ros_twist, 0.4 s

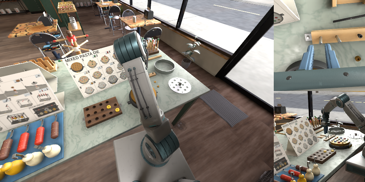R 608 -78 91, -1 1 -100, 15 -99 -1, 22. Camera -3 127 627, 61 -19 -77, -30 -95 0

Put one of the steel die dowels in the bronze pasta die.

twist: {linear: {x: 0.007, y: 0.000, z: -0.030}, angular: {x: -0.01, y: -0.01, z: -0.01}}
gripper: {position: 0.022}
